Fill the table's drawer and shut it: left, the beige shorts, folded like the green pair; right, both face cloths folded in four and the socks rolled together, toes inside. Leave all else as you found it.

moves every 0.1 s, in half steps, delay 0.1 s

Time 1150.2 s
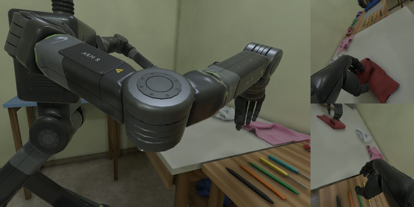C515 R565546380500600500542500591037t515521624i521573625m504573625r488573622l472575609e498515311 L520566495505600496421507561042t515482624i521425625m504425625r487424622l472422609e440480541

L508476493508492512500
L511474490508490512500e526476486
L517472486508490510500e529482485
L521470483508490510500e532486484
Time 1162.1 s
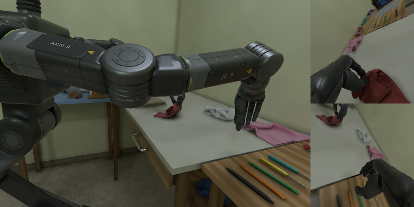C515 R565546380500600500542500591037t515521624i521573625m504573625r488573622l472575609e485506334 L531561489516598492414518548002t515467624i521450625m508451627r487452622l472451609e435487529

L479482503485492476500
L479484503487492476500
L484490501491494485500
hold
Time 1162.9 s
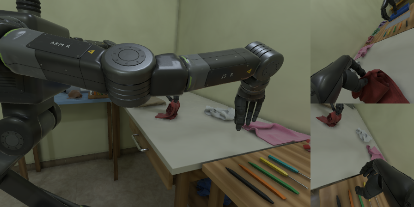C515 R565546380500600500542500591037t515521624i521573625m504573625r488573622l472575609e485506334 L527557490536591482417540539002t515467624i521450625m508450627r487452622l472451609e424490535

L497496497
hold
hold
L499498497
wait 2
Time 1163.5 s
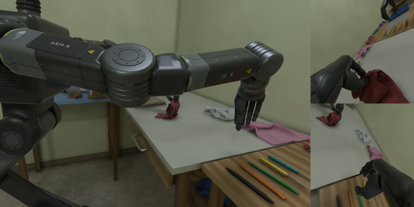C515 R565546380500600500542500591037t515521624i521573625m504573625r488573622l472575609e485506334 L527557490536591482417540539002t515467624i521450625m508450627r487452622l472451609e425489535

hold
L490496498498498490500
L485496500493494481500
L479498502490492478500
L480498500492494479500
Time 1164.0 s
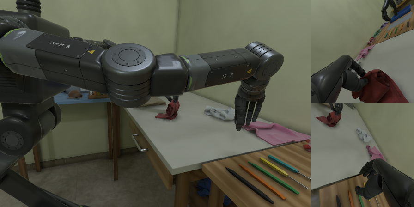C515 R565546380500600500542500591037t515521624i521573625m504573625r488573622l472575609e485506334 L526557490542589481419546537002t515467624i521450626m508450627r487452622l472451609e423489536

L480500500492494479500
L483498499491494476500
L482500501491494476500
L482498501490494478500
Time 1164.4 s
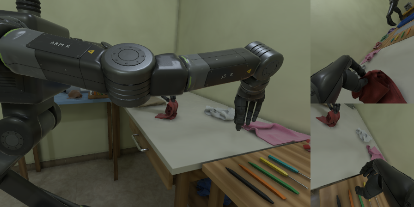C515 R565546380500600500542500591037t515521624i521573625m504573625r488573622l472575609e485506334 L523557490556580478426560530002t515467624i521450626m509450627r487452622l472451609e418493538

L482498501490492478500
L483498499492494479500
L489498500495496487500
hold
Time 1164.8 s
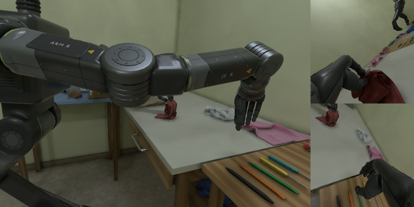C515 R565546380500600500542500591037t515521624i521573625m504573625r488573622l472575609e485506334 L520556491569568477435573522002t515466624i521450626m509450627r487452622l472451609e415497538

hold
hold
hold
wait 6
L497502497499498493500
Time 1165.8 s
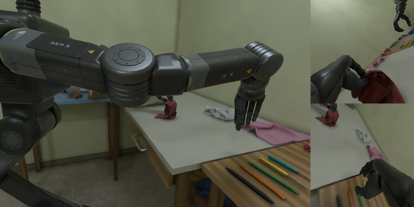C515 R565546380500600500542500591037t515521624i521573625m504573625r488573622l472575609e485506334 L520556491571567477437574521002t515466624i521450626m509450627r487452622l472451609e415498538

L495504498496498485500
L493508497495496482500
L491508496494496480500
L489508495494496480500
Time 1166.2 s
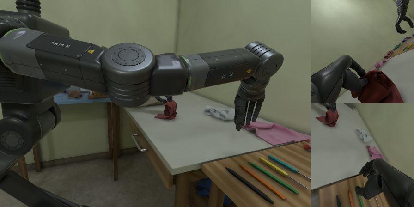C515 R565546380500600500542500591037t515521624i521573625m504573625r488573622l472575609e485506334 L519557491577559477444581518002t515466624i521450626m509450627r487452622l472451609e416500538

L488510497495498482500
L486512496494496484500
L485516495496496485500
L482516496496496485500
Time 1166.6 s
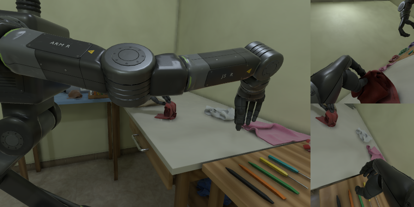C515 R565546380500600500542500591037t515521624i521573625m504573625r488573622l472575609e485506334 L517560490585548476454588513002t515466624i521450626m509449627r487452622l472451609e418505536

L479516497497496488500
L478512499498496495500
L479508497502496501500
L481504498502498505500
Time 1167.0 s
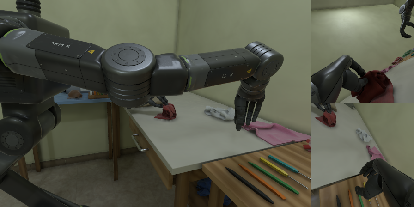C515 R565546380500600500542500591037t515521624i521573625m504573625r488573622l472575609e485506334 L513563490588542478459591510002t515466624i521449626m509449627r487452622l472451609e419509535

L481504498501498507500
L482502501501498507500
L483500499502500505500
L489500500
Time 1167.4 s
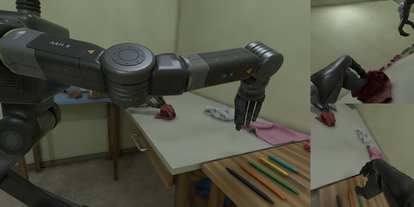C515 R565546380500600500542500591037t515521624i521573625m504573625r488573622l472575609e485506334 L510564490586546480455589511002t515466624i521449626m509449627r487452622l472451609e416508536

hold
L498498499500500500500
hold
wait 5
L490498498502498505500e499490502
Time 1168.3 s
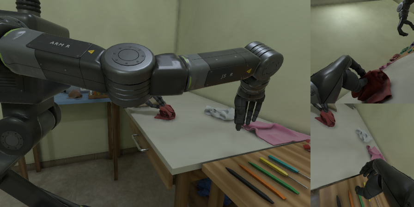C515 R565546380500600500542500591037t515521624i521573625m504573625r488573622l472575609e485506335 L509565490586547480454588511002t515466624i521449626m509449627r487452622l472451609e415508537

L483502499502498510500
L480502500503498512500
L479504502503498512500
L482504501503498512500
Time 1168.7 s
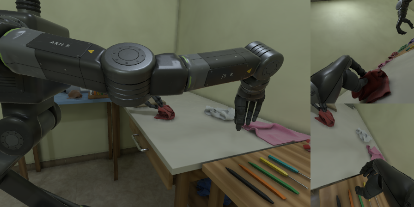C515 R565546380500600500542500591037t515521624i521573625m504573625r488573622l472575609e485506335 L506566491583552481449585512002t515466624i521450626m509449627r487452622l472451609e414506538

L483504499503498512500
L485506500503500512500e478500505
L485506500503500512500
L485506500503500512500
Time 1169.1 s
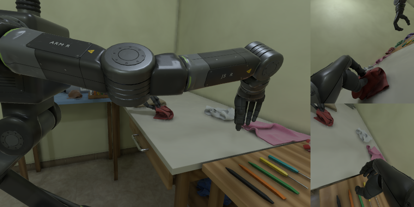C515 R565546380500600500542500591037t515521624i521573625m504573625r488573622l472575609e485506335 L503567491578560483442580513002t515466624i521450626m509450627r487452622l472451609e409504539

L487506499503500512500
L488510501503500512500
L491508500501500512500
L494504499501500507500
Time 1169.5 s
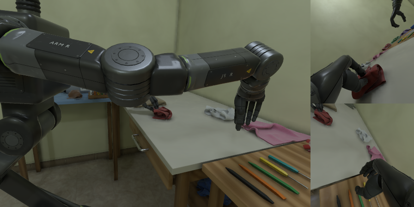C515 R565546380500600500542500591037t515521624i521573625m504573625r488573622l472575609e485506335 L500570491573567485434574514002t515466624i521450626m509450627r487452622l472451609e406503540

hold
hold
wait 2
L496500498503500503500
L492502499503500508500
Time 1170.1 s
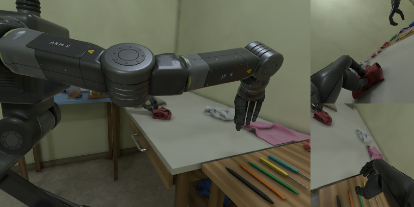C515 R565546380500600500542500591037t515521624i521573625m504573625r488573622l472575609e485506335 L500571492570569485432572514002t515466624i521450626m509450627r487452622l472451609e406503540

L489502500502500510500
L491502500502500510500
L492502499502502510500
L493502497502502510500
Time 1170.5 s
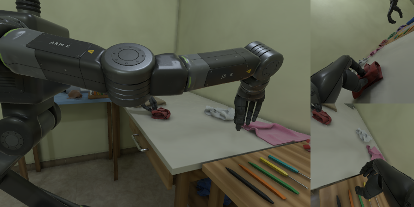C515 R565546380500600500542500591037t515521624i521573625m504573625r488573622l472575609e485506335 L498572492566574486428568516002t515466624i521450626m509450627r487452622l472451609e404502540

hold
hold
L498498499
hold
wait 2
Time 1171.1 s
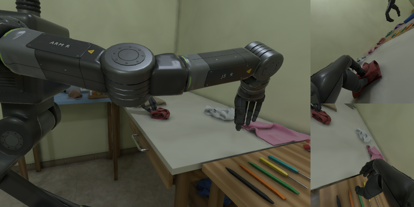C515 R565546380500600500542500591037t515521624i521573625m504573625r488573622l472575609e485506335 L497572492563577486425564517002t515466624i521450626m509450627r487452622l472451609e403501541

L498500499
hold
L498498499
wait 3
L500498500503504508500
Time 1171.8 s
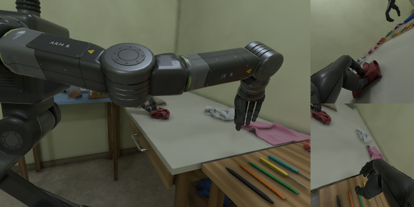C515 R565546380500600500542500591037t515521624i521573625m504573625r488573622l472575609e485506335 L497572492563577486425564517002t515466624i521450626m509450627r487452622l472451609e403501541

L500496500506510516500t503475490i498514494m496509495r500496500l499496501
L500494500506514520500t501494497i500494500m496494498r499483502l497487502
L500494500506514520500t500513500i501479500m497480499r499474500l499475501
L501494503506514520500t501519501i503475500m499472501r500479500l501478500
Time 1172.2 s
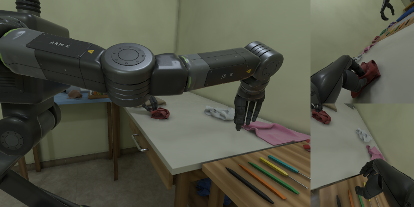C515 R565546380500600500542500591037t515521624i521573625m504573625r488573622l472575609e485506335 L497572492553583485420555524005t515465623i519445626m505445626r487442623l470442611e401499541

L502494501506514520500t500520502i501478499m499479499r502490498l502486499
L502492501509518519500t500509500i500490499m500490498r501493499l502492498
L500492500511522520500t500502500m500499498l501495499
L500490500511526520500
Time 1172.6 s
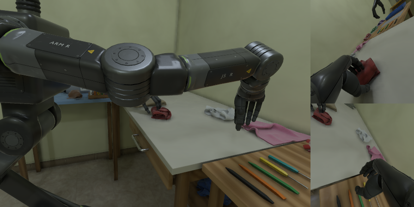C515 R565546380500600500542500591037t515521624i521573625m504573625r488573622l472575609e485506335 L497572493538591484417542537048t515484624i521422625m504421625r488424622l472422610e401496541

L502488501511526518500i500501500
L501488503511526518500e527480495
L501488503512524521500e524484496
L499486502514516522500e527480495
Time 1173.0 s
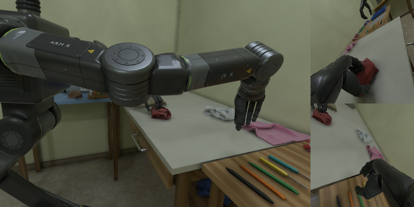C515 R565546380500600500542500591037t515521624i521573625m504573625r488573622l472575609e485506335 L497570493522596485421527555047t515484624i521422625m504422625r487422621l473420609e406491541

L500482500515506520500e529470494
L499476497517500521500e526468492
L497476497517498521500e521476492
L502472496512488517500e516480494
